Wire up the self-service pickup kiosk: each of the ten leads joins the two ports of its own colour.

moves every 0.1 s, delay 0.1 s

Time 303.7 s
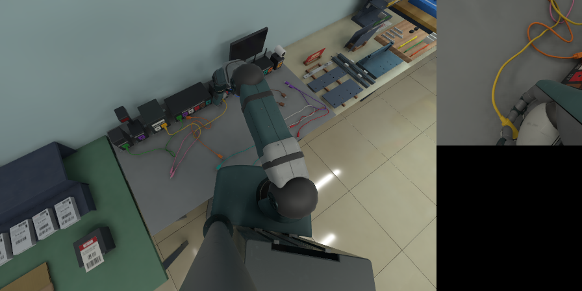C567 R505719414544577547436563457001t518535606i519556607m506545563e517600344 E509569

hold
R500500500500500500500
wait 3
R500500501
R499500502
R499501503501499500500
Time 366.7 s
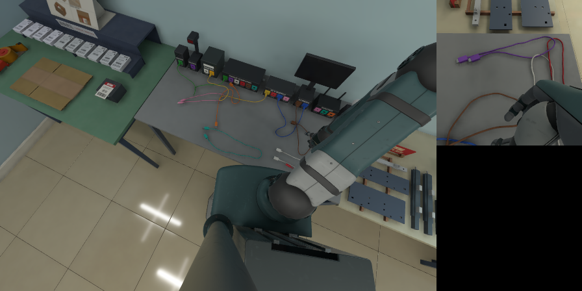C567 R612697340491571570547565440019t515523625i515570626m506543574e587555305 E509569

B572495439
B568495443
B563496447
B558496452
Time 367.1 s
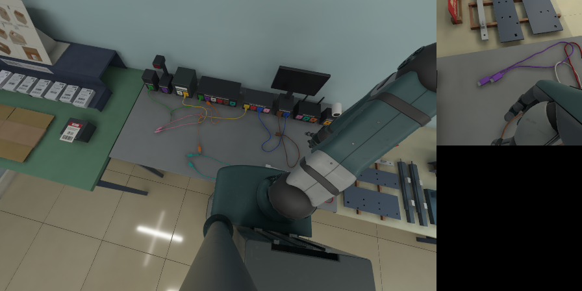C567 R612697340491571570547565440019t515523625i515570626m506543574e587555305 E509569

B552497459
B544497465
B535498473
R499499499 B525498480
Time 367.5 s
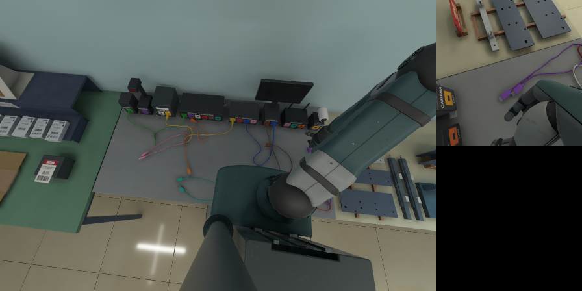C567 R612697339491571570547565440019t515523625i515570626m506543574e587555305 E509569

B516499489
hold
hold
hold
